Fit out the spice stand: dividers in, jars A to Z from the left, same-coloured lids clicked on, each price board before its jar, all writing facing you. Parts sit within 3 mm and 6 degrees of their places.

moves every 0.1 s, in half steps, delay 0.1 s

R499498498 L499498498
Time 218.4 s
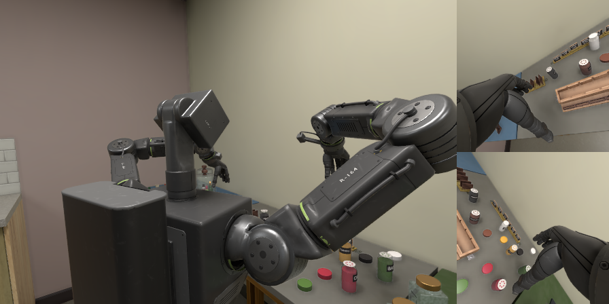C506 R578545439500600500557500582081t513490603i518589604m503590605r489590602l476588586e576507344 L489563511500600500443500418080t513510603i518411604m503410605r489410602l476412586e401524477

R499500498
L499496498
Re503496500 L499492498e501492502
L499488498e501488502
L500482497e501482502
Re506484501 L499480496e501480502
Re506482501 L499474496e503476500
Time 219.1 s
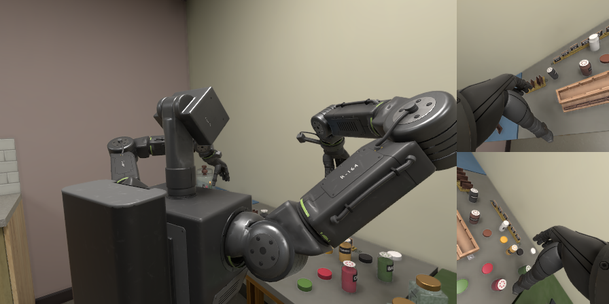C506 R578545439500600500557500582081t513490603i518589604m503590605r489590602l476588586e576506344 L489561511500600500443500418080t513510603i518411604m503410605r489410602l476412586e401523477

Re506478501 L499470498e503472500
Re507476502 L499466498e503466500
Re507472502 L499462498e503462500
Re510468503 L499460498e501460502
R500500497e510466503 L499456498e501456502
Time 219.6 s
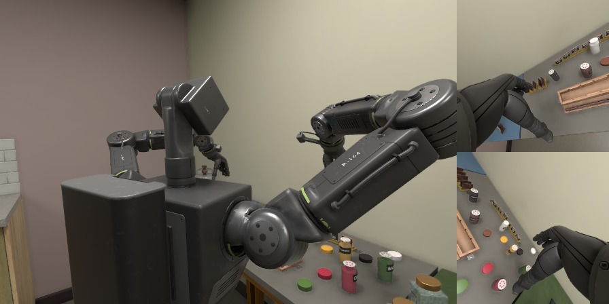C506 R578545439500600500557500582081t513490603i518589604m503590605r489590602l476588586e577501344 L489555511500600500443500418080t513510603i518411604m503410605r489410602l476412586e401517477

Re511464504 L499452498e501452502
Re509462506 L499448498e501450502
Re510460507 L499446498e503446500
Re512458509 L498444497e503446500
Re510456510 L498442497e503444500
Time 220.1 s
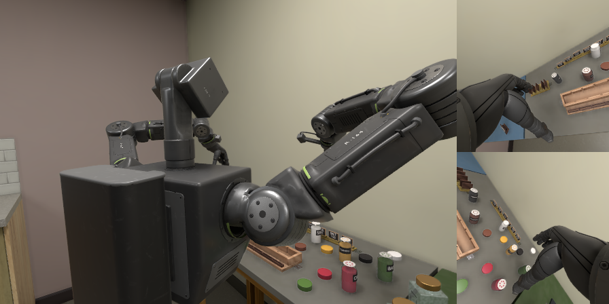C506 R578545439500600500557500582081t513490603i518589604m503590605r489590602l476588586e579494345 L489545511500600500443500418080t513510603i518411604m503410605r489410602l476412586e401508477

Re511456511 L499440496e503444500
R499500498e511456511 L500438497e503442500
Re511456514 L500436497e503442500
Re511456514 L499436498e503442500
Re512456516 L499436498e503442500
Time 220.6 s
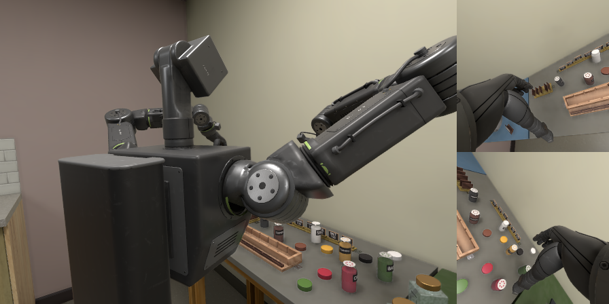C506 R578545439500600500557500582081t513490603i518589604m503590605r489590602l476588586e581486346 L489533511500600500443500418080t513510603i518411604m503410605r489410602l476412586e401497477

Re512456516 L499438498e503440500
Re512458519 L499440498e503440500
Re512458519 L499440498e503442500
Re513460520 L498442497e501444502
Re513460520 L498440497e501442502
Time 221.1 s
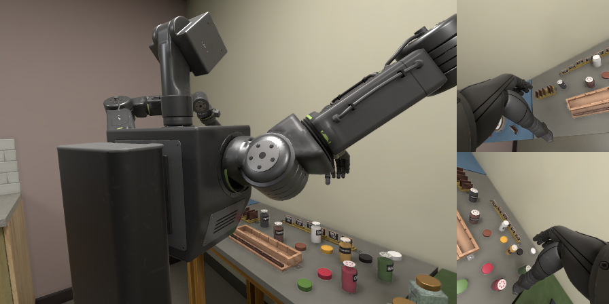C506 R578545439500600500557500582081t513490603i518589604m503590605r489590602l476588586e583477349 L489522511500600500443500418080t513510603i518411604m503410605r489410602l476412586e401485476

Re514460522 L498442497e501442502
Re513462523 L499440498e503440500
Re513464523 L499442498e503442500
Re513466523 L500442497e503442500
Re513468523 L500444497e503444500
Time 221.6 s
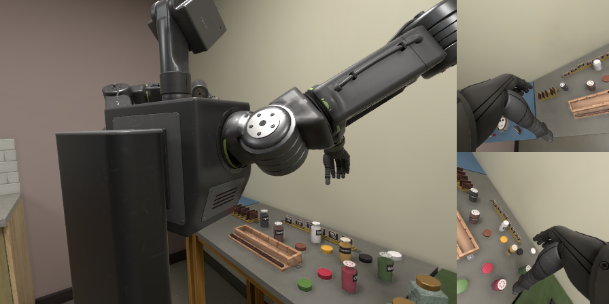C506 R578545439500600500557500582081t513490603i518589604m503590605r489590602l476588586e586470353 L489510511500600500443500418080t513510603i518411604m503410605r489410602l476412586e401474476

Re513470523 L499446496e501446502
Re513472523 L498450497e501446502
Re513474523 L498452497e501448502
Re513476523 L499456498e502450503
Re510478520 L499458498e502454503
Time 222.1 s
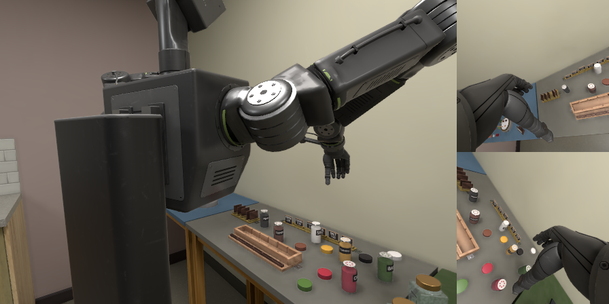C506 R578545439500600500557500582081t513490603i518589604m503590605r489590602l476588586e588464357 L489500511500600500443500418080t513510603i518411604m503410605r489410602l476412586e401463476

Re511482517 L499462498e502460503
Re508486514 L499468498e501466502
R498496497e506488511 L498472497e503472500
Re504490509 L498476497e503476500
L498478497e503482500
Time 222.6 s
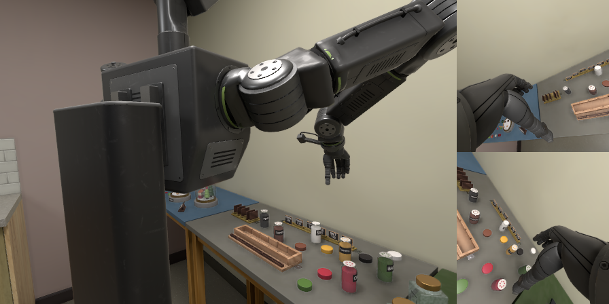C506 R578545439500600500557500582081t513490603i518589604m503590605r489590602l476588586e590460360 L489494511500600500443500418080t513510603i518411604m503410605r489410602l476412586e401455477

L499482498e504486502
L499488498e504490502
hold
hold
hold
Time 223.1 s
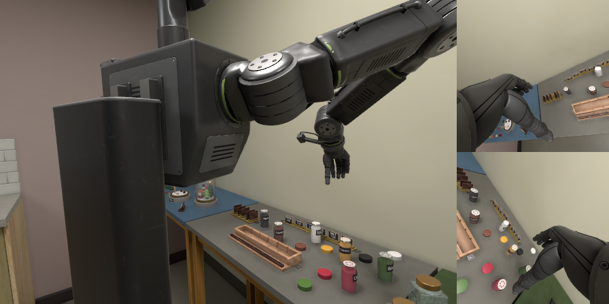C506 R578545439500600500557500582081t513490603i518589604m503590605r489590602l476588586e591459361 L489491511500600500443500418080t513510603i518411604m503410605r489410602l476412586e401453477

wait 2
Ri501500500r500491501l500498501
Rm501500500r500464495l502480506
Ri502500500m502500500r502446473l505455497
Rr502455456l506448474
Rl504466460
Rr501496480l502488467
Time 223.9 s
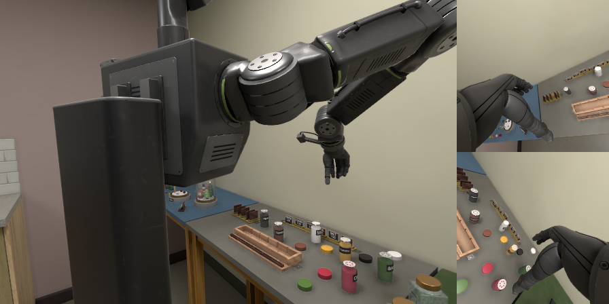C506 R578545439500600500557500582081t513490603i519589604m505590605r491537579l480544584e591459361 L489491511500600500443500418080t513510603i518411604m503410605r489410602l476412586e401453477

Rl500499487
Rr500501496l500500496
R504498495500502500500r500501496l500501498
R521498481496508498500l500501498
R552500455490516497500r500500499
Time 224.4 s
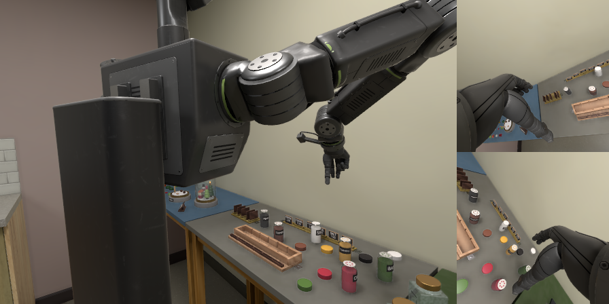C506 R578545439500600500558500582081t513489603i520589604m505590605r492534557l482532551e591459361 L489491511500600500443500418080t513510603i518411604m503410605r489410602l476412586e401453477

R585502420483528498500e505508431 L499498496
R609508379476538501500e505520398
R616516343472544506500e500536369
R606528323470538513500e493554349
R584540327475524519500e483580347
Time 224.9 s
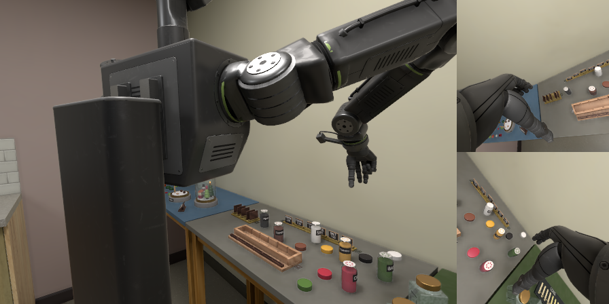C506 R594546423499599489572509569081t513489603i520589604m505590605r492534556l482533550e591461346 L489491511500600500443500418080t513510603i518411604m503410605r489410602l476412586e401453477

R556554359486502521500e476604357
R527566407498480517500e472622381
R498576458508460514500e474636417
R472580509516446508500e478646451 Le503500500
R449578552521436504500e482650483
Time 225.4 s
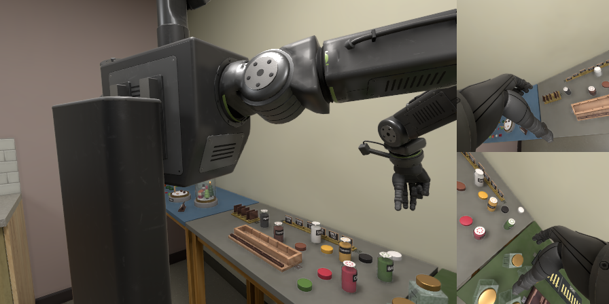C506 R605556397487597481570522567081t513489603i520589604m505590605r492534556l482533550e587481319 L489491510500600500443500418080t513510603i518411604m503410605r489410602l476412586e401452477

R430570589524430499500e488648514
R418556613526426495500e494636545
R414538621526430491500e499614561
R418522613524436489500e501586564
R429510595520448490500e502564559
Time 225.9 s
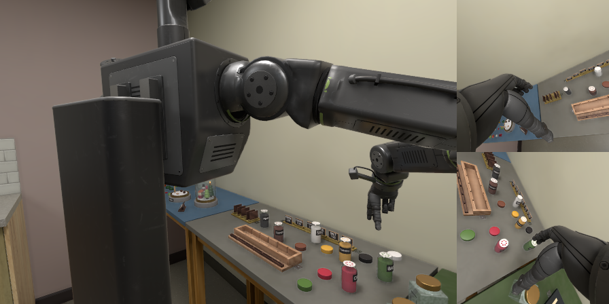C506 R594569413493599491533510594081t513489603i520589604m505590605r492534556l482533550e585508321 L490491511500600500443500418080t513510603i518411604m503410605r489410602l476412586e401452477

R448502567514464492500e501542544
R469500539509480496500
R485498517
hold
hold
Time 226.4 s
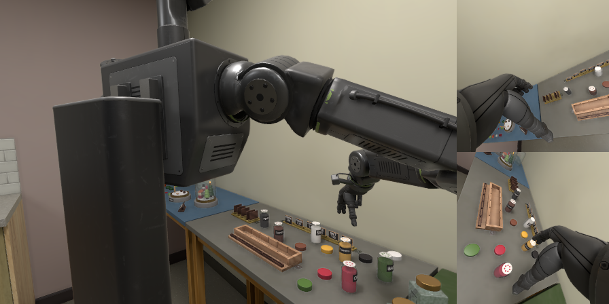C506 R585571426500600499509501600081t513489603i520589604m505590605r492534556l482533550e585517329 L489491511500600500443500418080t513510603i518411604m503410605r489410602l476412586e401452477

hold
hold
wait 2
R498496497
hold
hold
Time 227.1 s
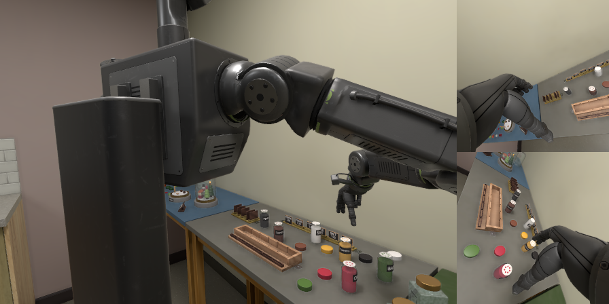C506 R584570427500600500509500600081t513489603i520589604m505590605r492534556l482533550e585517329 L489491511500600500443500418080t513510603i518411604m503410605r489410602l476412586e401452477

R498498497
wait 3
Lr500503501
Li501500500m501500500r500520500l501510505
Li502500500r501549484l504536503
Lm502500500r502551462l506553484
Lr502534457l505544462
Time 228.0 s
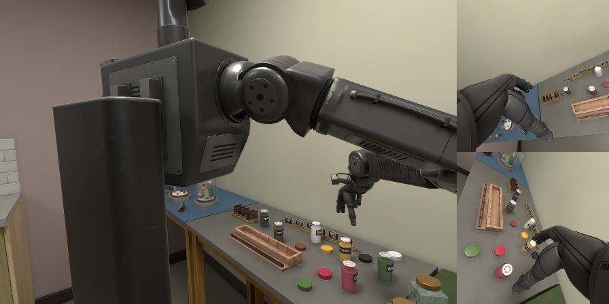C506 R584570426499600500509500600081t513489603i520589604m505590605r492534556l482533550e585517329 L489491511500600500443500418080t513510603i519411604m504410605r490433602l478424591e401452477

hold
hold
Lr500500498l500499493
Lr500500498 B501500499
Ll500499497 B506503496
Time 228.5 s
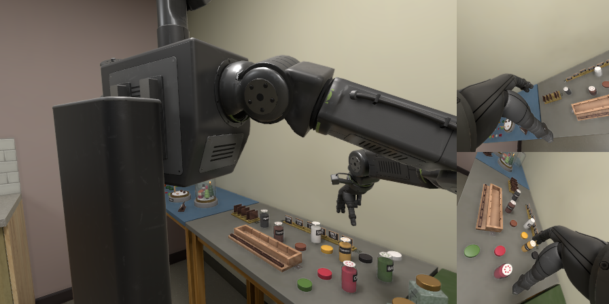C506 R584570426499600500509500600081t513489603i520589604m505590605r492534556l482533550e585517329 L489491511500600500443500418080t513511603i520411604m505410605r492467559l482468553e401452477

Lr500500498 B513507491
Lr500500498 B522511486
B531515480
B539519475
B545522471
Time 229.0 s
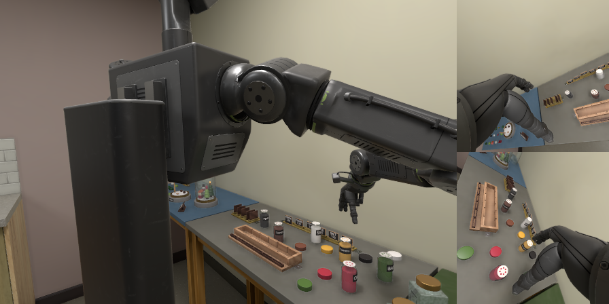C506 R588570430500600500513500599081t513489603i520589604m505590605r492534556l482533550e585517334 L496491518500600500440500420080t513511603i520411604m505410605r492467556l482467550e407452489

B550524468
B554525465
B556526463
B558527463
B558527463
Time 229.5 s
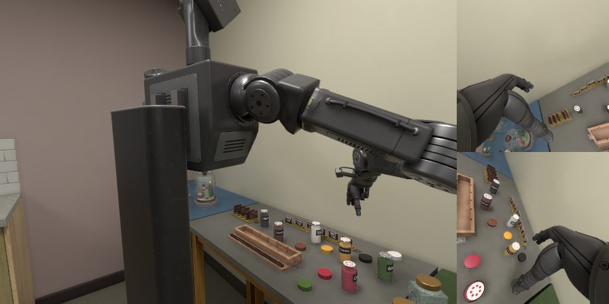C506 R600570445500600500525500597081t513489603i520589604m505590605r492534556l482533550e585517349 L520491544500600500430500428080t513511603i520411604m505410605r492467556l482467550e428452524

B556527463
B553525465
B549523468
B543521472
B536518476
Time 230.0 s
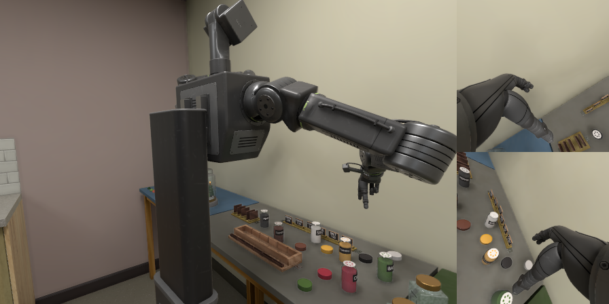C506 R615570459500600500537500593081t513489603i520589604m505590605r492534556l482533550e588517364 L548491567500600500422500438080t513511603i520411604m505410605r492467556l482467550e454452558

B529514481
B521510487
B512506493
hold
hold
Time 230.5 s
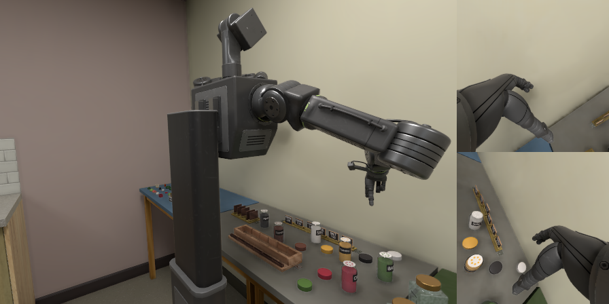C506 R623570464499600500543500590081t513489603i520589604m505590605r492534556l482533550e590516372 L563491577500600500418499443080t513511603i520411604m505410605r492467556l482467550e468452574

hold
hold
hold
hold
hold
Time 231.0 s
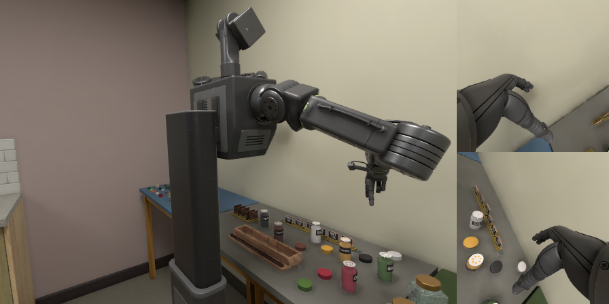C506 R622570463500600500543500590081t513489603i520589604m505590605r492534556l482533550e590517372 L563491575500600500418500443080t513511603i520411604m505410605r492467556l482467550e468452574

hold
hold
R480504507500488500500t500504501i500493501m500496500 L491516504500508500500t500496501i500507501m500504500
R462510519500472500500t500510501i500487501m500490500 L485540514500518500500t500490501i500513501m500510500
R432520540500448500500t500511501i500487501m500488500 L476578528502534499500t500489501i500514501m500512500
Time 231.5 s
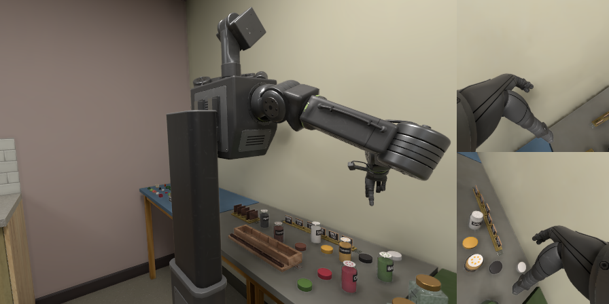C506 R622570464500600500542500591081t513490603i520587605m505589605r492534556l482533550e590517372 L563491576500600500418500443080t513510603i520413605m505411605r492467556l482467550e468453574

R407528556500428500500t500506500i500496500m500489500 L465606540500548497500t500487500i500512500m500512500e448592525
R384536569500412500500t500505500i500497500m500495500 L454630545500558497500t500488500i500511500m500512500
R370538574500402500500t500504500 L447644546500564497500t500488500i500511500m500512500
R363540577500398500500t500519500i500490500m500493499r500500498l501500498 L442650542502568496500t500487500i500511500m500512500
R361542579500394500500t500505500i500499500m500498500r500500499l501500500 L441654538502568496500t500488500i500512500m500512500
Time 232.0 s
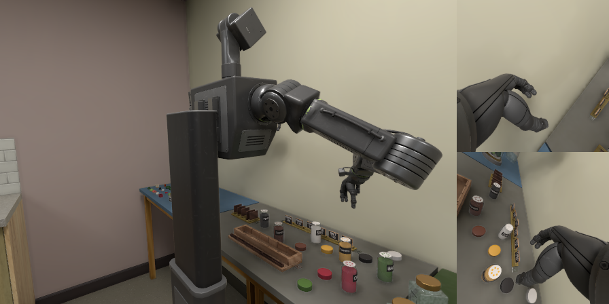C506 R605576474500600499497501600061t513502604i520575606m505576605r492534556l482533550e591524379 L557512583500600500404500471048t513492605i520433606m505430605r492467556l482467550e459469578

R361542579501394502500t500499500r500500501 L439654532502570496500t500490500i500506500m500512500
R363542577501392502500t500492500m500503501r500500501l500500501 L435654527500570497500t500492500i500506500m500505500
R363542577501394502500m500502500 L431654522500570497500t500497500m500505500
R363542577503394500500i500501500m500501500e502538650 L428654515501568494500i500501500m500501500
R371546571503402500500e503522652 L426652506501568494500t501492498i500505499m500506499r500500499l500500499
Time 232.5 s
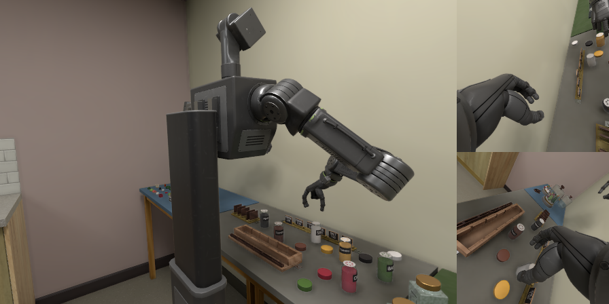C506 R578585490500600499432500573057t513505605i520574606m505574606r492534556l482533550e593536401 L545542589502600499402502518021t513478605i520445606m505443605r492467556l482467550e452482578

R385550563502412499500e504504646 L423650498501568494500t500498500i500501500m500501500l501500500
R417554543500436500500e496502614 L421648490500568497500l501500500
R449552526500460500500 L423644481500568497500i500498500
R477538510500480500500 L428640475500562497500
L434634473500554497500e537566502
